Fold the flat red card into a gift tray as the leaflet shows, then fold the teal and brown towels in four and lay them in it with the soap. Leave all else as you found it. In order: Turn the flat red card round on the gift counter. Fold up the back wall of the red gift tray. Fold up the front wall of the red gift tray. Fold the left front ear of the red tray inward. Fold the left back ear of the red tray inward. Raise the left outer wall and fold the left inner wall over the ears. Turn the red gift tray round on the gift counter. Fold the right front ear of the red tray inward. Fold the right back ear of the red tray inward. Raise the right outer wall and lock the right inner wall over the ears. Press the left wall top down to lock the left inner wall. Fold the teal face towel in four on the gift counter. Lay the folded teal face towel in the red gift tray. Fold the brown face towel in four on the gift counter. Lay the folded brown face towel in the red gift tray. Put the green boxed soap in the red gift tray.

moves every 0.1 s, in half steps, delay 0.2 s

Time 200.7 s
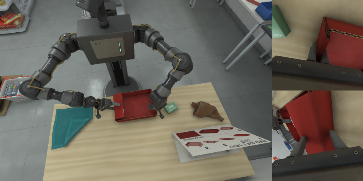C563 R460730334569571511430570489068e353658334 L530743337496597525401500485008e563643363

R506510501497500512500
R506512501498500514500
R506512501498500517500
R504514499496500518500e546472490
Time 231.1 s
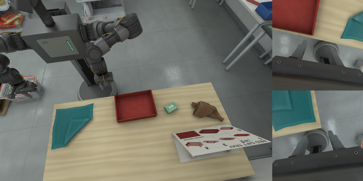C563 R328696341503599487401501485060e268607353 L448696356502599486401500486060e492612402

R505516494502520499500 L481516492501480502500
R505520494502522499500 L479518489501478502500
R504522492502524499500 L476520488501476502500
R504522492502526499500 L474522489501474502500
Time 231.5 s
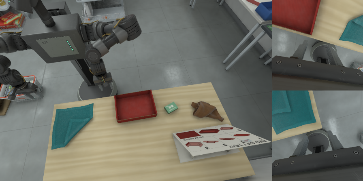C563 R329699339502599488400502496057e270609351 L445699355503599487403500475057e489613397

R506522491502528499500 L473524488502472503500
R506524491503530498500 L472526486501468504500
R507528490503534498500 L469526486500466503500
R507528490502536499500 L467528487501466502500
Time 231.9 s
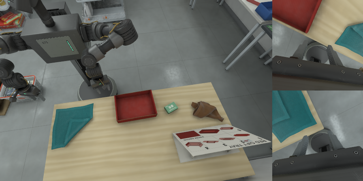C563 R330703338501599489401503513057e272612348 L440703353504599489409499458057e486614392

R507530490503536500500 L466530485502464503500e465510461
R507530490504536499500 L466530485502462503500
R509532488503536498500e514518489 L466530485502462503500
R509532488503538498500e514520489 L463530485502462503500
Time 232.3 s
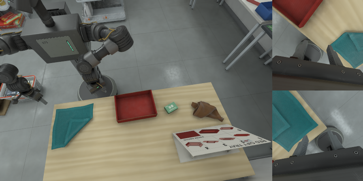C563 R332709335499600491408503538057e275617345 L433709350504600491423498436057e479617384

R509530488503538498500 L465530484501462504500
R509530488503538498500 L464530482501462504500
R507532490502536499500 L465532484502462503500
R507530490502536499500 L465530484502462503500
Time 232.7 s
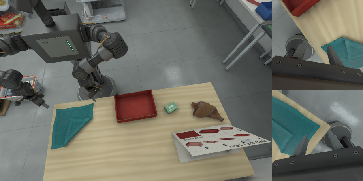C563 R333716333499600494422503562057e278622342 L425716346504600494445497417057e472621376

R509530488503536498500 L466530485501464502500
R510528490503534498500 L466528485501466502500
R508528491502534499500 L467528487501466504500
R507526490502532499500 L470526487501468504500
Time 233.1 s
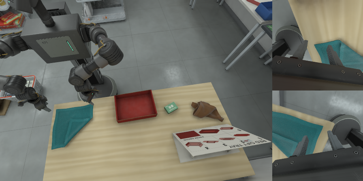C563 R335722330499600496442502581057e281628340 L418722343503600497470498405057e465627369

R508524491502530499500 L473524488501470502500
R507522492502528499500 L473522488501472502500e475516484
R504520492502524499500 L474520489501474502500e480514487
R505518494502522499500 L478518491501476502500e483518488
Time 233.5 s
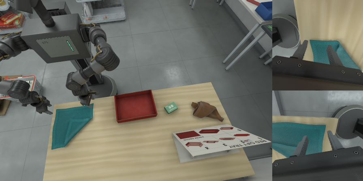C563 R337728328499600498463501593057e283634338 L411728340502600499494499400057e460633365

R505516494502520499500 L481516492501480502500e487518490
R505516496502518499500 L484516492500482503500e488516491
R503524498 L490524497
R502530499 L496530498
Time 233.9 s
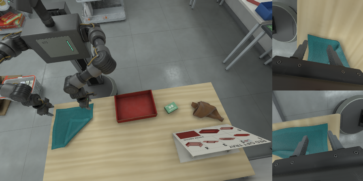C563 R338732327499600500479500598057e284637337 L406732338501600500512500401057e455636362

R498536501500500500500 L500534500500500500500
R500534500 L501536502
R500534500e508520497 L500536500
R500532500e503516498 L500532500
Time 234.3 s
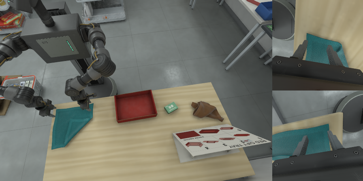C563 R338738326500600500484500599057e284642336 L405738338500600500516500401057e454641361

R498520501 L500518500
hold
hold
hold
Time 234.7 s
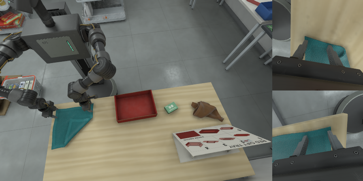C563 R338745326500600500484500599057e285646335 L405745338500600500516500401057e454646360

R500500500
hold
R502500499 L500500500
hold
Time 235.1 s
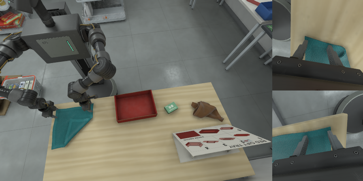C563 R338745326500600500484500599057e285646335 L405744338500600500516500401057e454646360

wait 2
R500506500 L500506500
R500512500 L500512500
R500514500 L500514500
R502512499 L500512500
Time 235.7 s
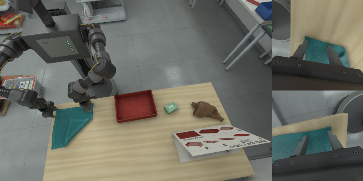C563 R338745326500600500484500599057e286646335 L405745338500600500516500401057e454646360

hold
hold
hold
hold
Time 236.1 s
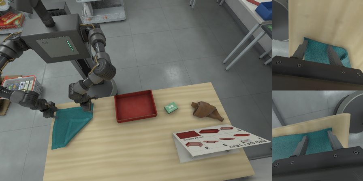C563 R338747326500600500484500599057e286648335 L405747338500600500516500401057e453648360

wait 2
R500504500 L500502500
L500504500
hold
R500504500500500500492 L500504500500500500492
L500506500
R500506500
hold
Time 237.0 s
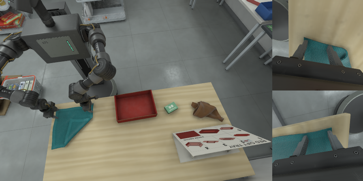C563 R338747326500600500484500599057e286648335 L405747338500600500516500401057e453648360

R500506500500500500492 L500506500500500500492
hold
hold
hold
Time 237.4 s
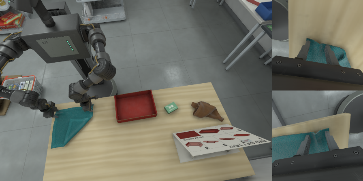C563 R338747326500600499484501599042e286648335 L405747338500600500516500401042e453648360

R498504501502500499493 L503506500502500499493
R498506501
R499506498501500502492 L502506499500500500492
R499506498501500502500
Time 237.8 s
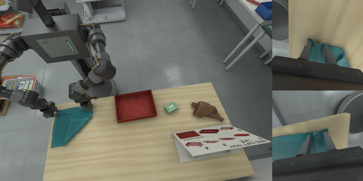C563 R338748326501600500484501599035e285648335 L405747338500600500516500401035e453648359

R500506500
hold
R498506501500500500493 L500506500502500499492
hold
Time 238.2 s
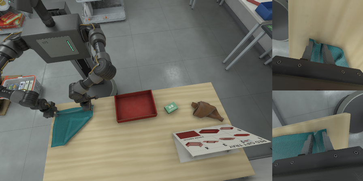C563 R338747326500600500484500599028e286648335 L405747338500600499516499401028e454648360

hold
hold
R500506500501500502490 L503506500500500500493
R500506500501500502490
R499506498500500500493 L503506500500500500493
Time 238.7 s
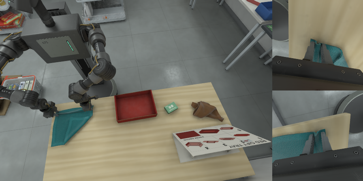C563 R338747326500600499484501599022e286648335 L405747338500600500516500401020e453648359

hold
R497508500503500500494 L500506500502500499494
R497508500503500500494 L500506500502500499494
R497508500500500500495 L502506499502500499494
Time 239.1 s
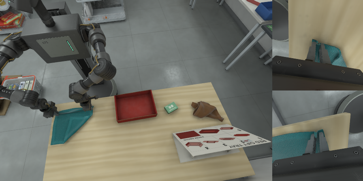C563 R339747326500600499484501599012e286648335 L405747338500600499516499401012e454648360

R497508500500500500495
R497508500
R496508498
hold
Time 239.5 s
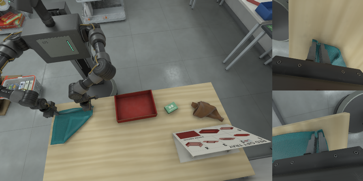C563 R339747326501600500483500599008e285648335 L405747338500600500516500401011e453648359

R496508498
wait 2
R498506497500502503500 L502502499501500502500
R498504497 L502498496
R498498494498502504500 L503492490498500501500
R500490490497502502500 L502482489496500498500
R502478486496500501500 L502474486496500498500
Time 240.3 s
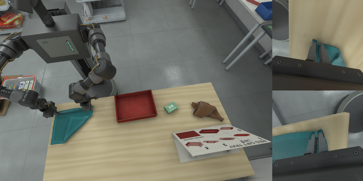C563 R339746326500600500484500599007e286648335 L405747338500600500516500401011e454648360

R502468483494500499500 L501466484494500499500
R501460482494500499500 L501460482494500499500
R503454480493500498500 L503454480493500498500
R503450478492500499500 L501450479492500499500
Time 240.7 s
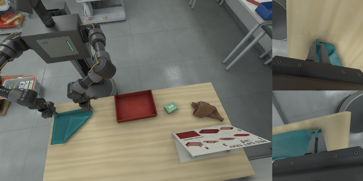C563 R339742324500600497484503599006e286645335 L405742334500600497516497401011e454645360

R503448478492500499500 L500448477492500499500
R501446479492500499500 L499446478492500499500
R500444480492500499500e494456509 L498446481492500499500e492456509
R498446484492500499500 L497446482492500499500
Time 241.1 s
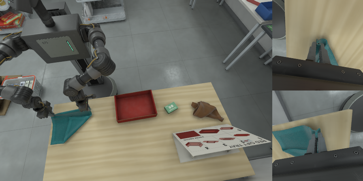C563 R340732319501600492484508598006e285638337 L406732330501600491516491402011e454638362

R497446487492500499500 L496444485490500497500
R496448488492500499500 L496446488490500497500
R494446489492500499500 L493446490492500499500
R492446493492500499500 L492446493493500498500
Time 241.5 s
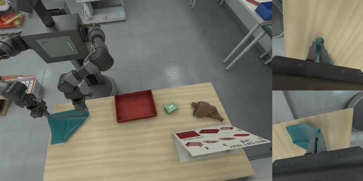C563 R339719315502599485484515598006e282628340 L405719326502599484516484403011e453627364

R492444496489500498500e486460518 L491446494492500499500
R490444497489500498500e487450523 L490446497492500499500e488450517
R490446500492500499500e488444527 L491446502492500499500e484440522
R487446503492500499500e485450527 L488444504492500499500e484446522
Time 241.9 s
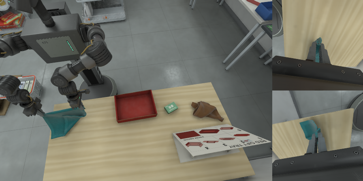C563 R338708314503598479485521596006e280622342 L403708324503598479516479404011e452621366

R486446505492500499500e481462525 L486446505493500498500
R486446505492500499500e478466524 L485446507493500498500
R485446507492500499500 L485446507492500499500
R484448509492500499500 L483448508492500499500
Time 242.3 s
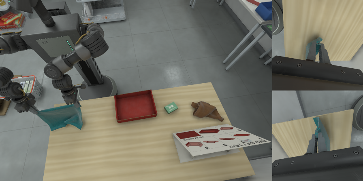C563 R335695314504596472485529595006e276610349 L401695325504596472516472405011e448608372

R486452511493500498500e480462530 L484452509492500499500e483458523
R484458509494500499500e487456535 L486460508493500498500e479454529
R488464507494500499500e487464530 L488464507494500499500e484462525
R490472507 L490472507497500500500
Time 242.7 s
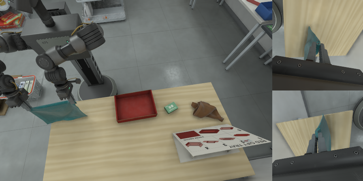C563 R332686316505594467485533593005e272604353 L398686326505594467516467407011e446602375

R494478505497500500500 L492478506497502500500
R496486501497500500500 L494486502
R496492501 L496490501
R498496501
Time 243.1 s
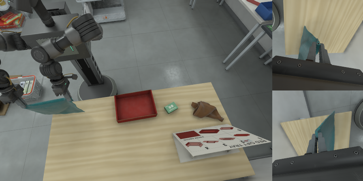C563 R330679317505593464485536592005e270599358 L395679328506593464515464408011e444596379

hold
hold
hold
hold
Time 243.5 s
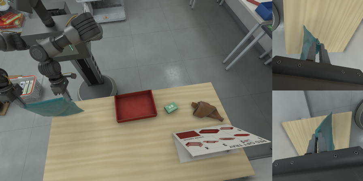C563 R329678317505593464485537592005e269598359 L395678328506593464515463408011e443596379

hold
hold
hold
hold
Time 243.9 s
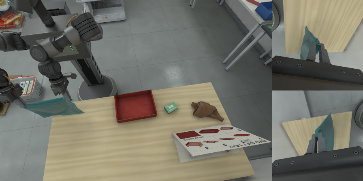C563 R329678317505593464485537592005e269598359 L395678328506593464515463408011e443596379

hold
hold
hold
hold
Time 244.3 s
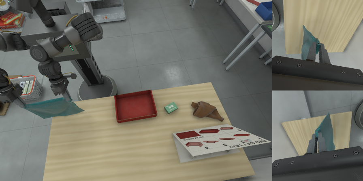C563 R329678317505593464485537592005e269598359 L395678328506593464515463408011e443596379

R500498500
hold
hold
hold
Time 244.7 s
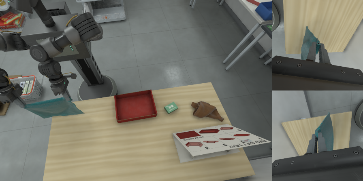C563 R329678317505593464485537592005e269598359 L395678328506593464515463408011e443596379

hold
hold
hold
hold
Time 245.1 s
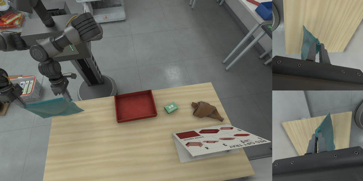C563 R329678317505593464485537592005e269598359 L395678328506593464515463408011e443596379

hold
hold
hold
hold
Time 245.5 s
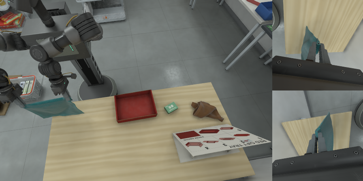C563 R329678317505593464485537592005e269598359 L395678328506593464515463408011e443596379

hold
hold
hold
hold
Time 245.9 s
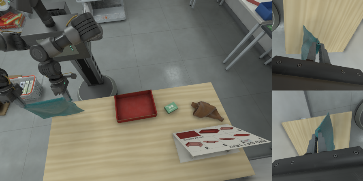C563 R329678317505593464485537592005e269598359 L395678328506593464515463408011e443596379

hold
hold
hold
R498500504497502500500 L501500502499500498500
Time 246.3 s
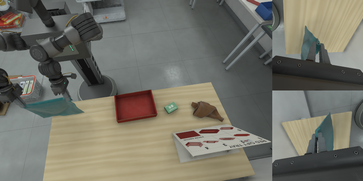C563 R329678317505593464485537592005e269598359 L395678328506593464515463408011e443596379

R497500510 L500500503499502498500
R497498515502500499500 L499498508500502500500
R496496518 L497498515503500500500
R496498521506500501500 L495498524506500501500
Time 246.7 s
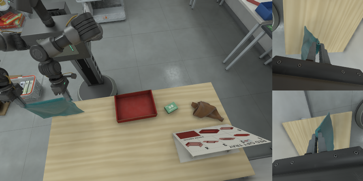C563 R329678318505593463486538592005e269598359 L395678328506593463514463408011e443595379

R493498528507500502500 L495498529506500501500
R494498535507500502500 L494498535507500502500
R493498540508500501500 L492498539510500503500
R491500544510500500500 L490498546511500502500
